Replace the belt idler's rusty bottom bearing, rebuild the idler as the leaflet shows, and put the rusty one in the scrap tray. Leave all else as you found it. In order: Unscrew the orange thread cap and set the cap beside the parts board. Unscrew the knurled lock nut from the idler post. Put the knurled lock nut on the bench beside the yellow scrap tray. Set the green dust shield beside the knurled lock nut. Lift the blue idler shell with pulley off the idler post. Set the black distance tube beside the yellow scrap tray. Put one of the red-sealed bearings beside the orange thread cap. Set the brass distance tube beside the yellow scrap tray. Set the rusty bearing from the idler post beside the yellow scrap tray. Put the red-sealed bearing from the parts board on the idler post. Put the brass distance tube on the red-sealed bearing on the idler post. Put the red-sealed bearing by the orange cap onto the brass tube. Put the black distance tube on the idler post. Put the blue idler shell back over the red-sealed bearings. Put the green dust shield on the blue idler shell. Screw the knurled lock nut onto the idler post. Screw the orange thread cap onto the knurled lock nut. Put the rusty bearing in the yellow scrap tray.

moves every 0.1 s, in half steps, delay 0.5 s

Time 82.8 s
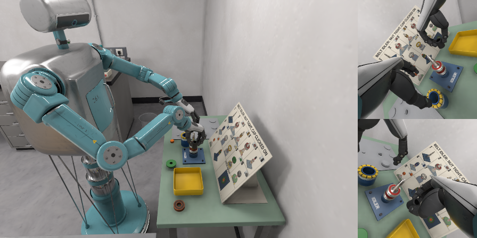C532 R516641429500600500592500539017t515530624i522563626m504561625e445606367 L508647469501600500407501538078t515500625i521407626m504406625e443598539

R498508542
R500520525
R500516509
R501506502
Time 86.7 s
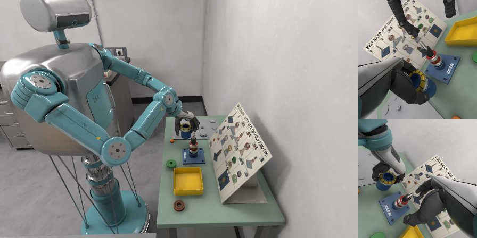C532 R502637437501600500592499539070t515504625i521589626m504590625e441610366 L508652470500600500408500539051t515487624i521421625m504422625e442599539

R484580491 L517450452
R493558495 L520460444e534476450
R497532499 L523474438e531480443
L521490439e524488439
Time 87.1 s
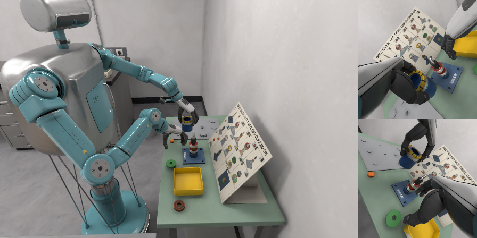C532 R490654430500600500592500539070t515504625i521589626m504590625e428617358 L509638465500600500408500539051t515487624i521421625m504422625e448594535

R500502500 L516506453e513498452
L510518472e505504470
L505516488
hold
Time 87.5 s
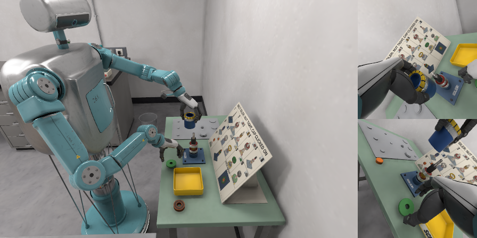C532 R487669428500600500592500539070t515504625i521589626m504590625e423620358 L513628454500600500408500539051t515487624i521421625m504422625e454590524

hold
Lt500481497m501508499
hold
hold
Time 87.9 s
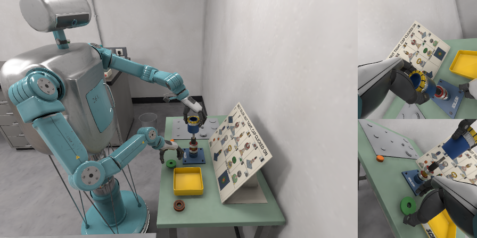C532 R487670428500600500592500539070t515504625i521589626m504590625e423620358 L516630445500600501408500539051t515487624i521421625m504422625e456590517

R500516500 L502512499
R500532500 L502528499
R498534501 L499546498
R498526501 L499556498
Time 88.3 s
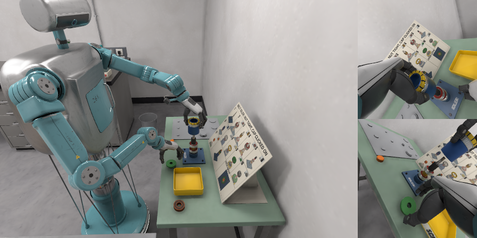C532 R487670428500600500592500539070t515504625i521589626m504590625e423620358 L516630445500600500408500539051t515488624i521421625m504422625e456590517

R500516500 L500566500
R500506500 L500570500
R500502500 L500572500
L498568501
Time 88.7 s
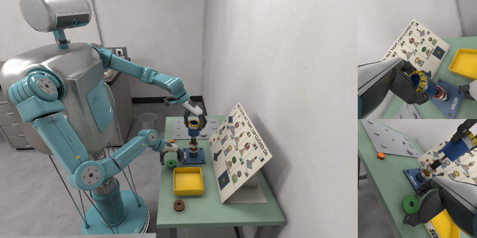C532 R487675428500600500592500539070t515504625i521589626m504590625e422621359 L517636445500600500408500539051t514488624i521421625m504422626e455593516

L498554501
L500538500
L499520498
L500506500
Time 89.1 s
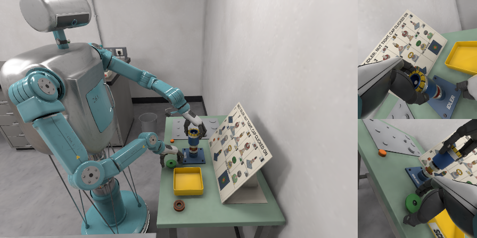C532 R486677428500600500592500539070t515504625i521589626m504590625e421621359 L517651445500600500408500539051t514488624i521421625m504422626e452599514

hold
hold
Rt500505500i500496500m500494500 L500502500t500490499i500506499m500504499
Rt500511500i500491500m500489500 Lt499500500i500501500m500501500
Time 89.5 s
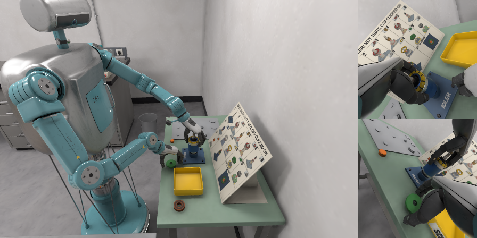C532 R486677428500600500592500539070t515504625i521589626m504590625e421621359 L516660445500600500408500539051t514488624i521421625m504422626e450602512

Rt500511500i500490500m500488500 Lt500501500i500499500m500499500
Rt500510500i500490500m500489500 L500500500t500501500i500498500m500498500e505494504
Rt500508500i500496500m500495500 L500496500t500501500i500498500m500497500
Rt500499500i500499500m501500500 L500488500t500502500i500497500m500497500
Rt500506499i500496499m501498499 L500468500t501508500i500492500m500491500
R500498500t500514498i500491499m500495499 L500444500t501507500i500492500
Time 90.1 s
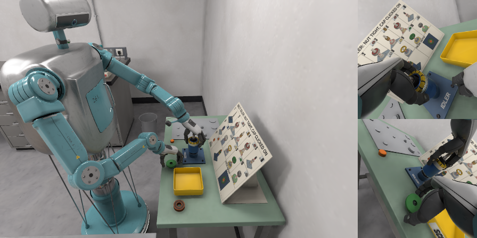C532 R486677428500600500592500539057t516511625i521583626m504582625e421621359 L517660445500600500408500539053t514489624i521420625m504421626e450602512

R500482500t501519497i500488498m500494498e509492491 L500420500t501504500
R500462500 L499406503
R503444501t501519497i499487498m500492499 L495412507
R506432503m500492499 L483430516
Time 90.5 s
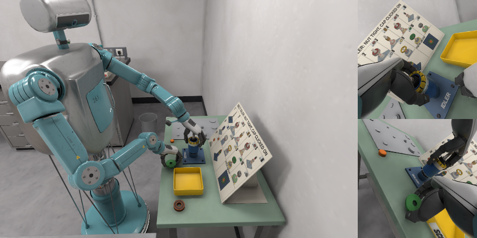C532 R486677428500600500592500539050t516513625i521579626m504578626e421622359 L516658445500600500408500539058t514491624i521417625m504418626e451600513

R511426508 L465458537
R515428510 L448486555e479500570
R521430514 L433512570
R526432515 L427532575
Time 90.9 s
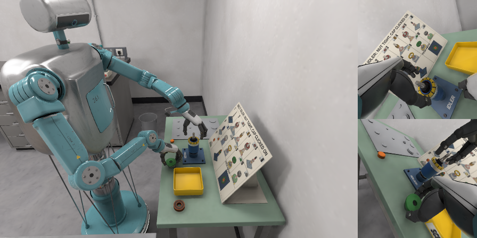C532 R486672428500600500592500539048t515515624i521578625m504577625e423620358 L516641445501600500408501539071t515497624i521410625m504411626e454594517

R530436518 L432554573
R534438521 L439570564
R540444524 L446584556
R546452527 L453592548
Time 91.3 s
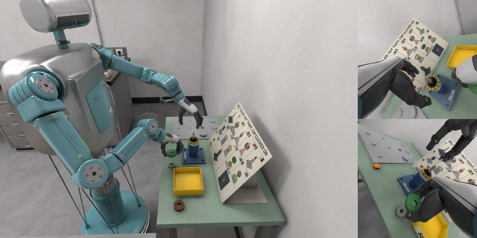C532 R489657429500600500592500539047t515515625i521577625m504576625e429616358 L508633454501600500408501539071t515497624i521410625m504411626e450594531

R553462531 L462598539
R559474534 L470598529e462522514
R562486535 L483584518
R559498534 L493562508
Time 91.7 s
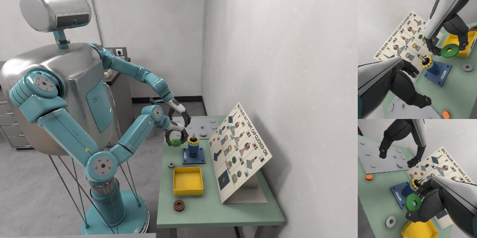C532 R497642434500600500592500539047t515515625i521577625m504576625e438612364 L493648470501600500408501539071t515497624i521410625m504411626e437600545

R545512526 L496534502
R527520517 L498512501
R513516507 L500502500
R504506503
